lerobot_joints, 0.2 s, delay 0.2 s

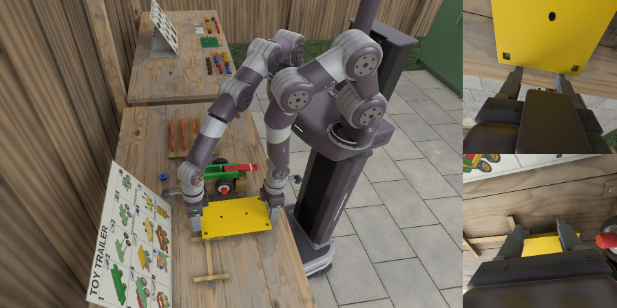R joints -29 81 23 31 4 43 -140, 517 76 800, 1 6 -100, -24 -97 -6, 62. L joints -13 25 83 80 0 -7 -1, 258 143 803, -1 0 -100, -24 -97 0, 62. Torso joints 814. Base. Camera 673 668 1693, -31 -65 -69, -91 41 3
{"right_j1.pos": -29.0, "right_j2.pos": 80.9, "right_j3.pos": 22.8, "right_j4.pos": 31.3, "right_j5.pos": 4.0, "right_j6.pos": 43.1, "right_j7.pos": -140.1, "right_grip.pos": 66, "left_j1.pos": -13.4, "left_j2.pos": 24.6, "left_j3.pos": 83.3, "left_j4.pos": 80.0, "left_j5.pos": 0.2, "left_j6.pos": -7.1, "left_j7.pos": -0.6, "left_grip.pos": 66, "t1.pos": 814.0, "forward.pos": 0.0, "left.pos": 0.0, "turn_left.pos": 0.0}

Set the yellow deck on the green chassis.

{"right_j1.pos": -29.1, "right_j2.pos": 81.5, "right_j3.pos": 22.8, "right_j4.pos": 30.7, "right_j5.pos": 4.5, "right_j6.pos": 44.1, "right_j7.pos": -140.2, "right_grip.pos": 66, "left_j1.pos": -13.7, "left_j2.pos": 24.9, "left_j3.pos": 83.1, "left_j4.pos": 79.4, "left_j5.pos": 1.2, "left_j6.pos": -7.9, "left_j7.pos": -1.2, "left_grip.pos": 66, "t1.pos": 826.2, "forward.pos": 0.0, "left.pos": -0.1, "turn_left.pos": 0.0}
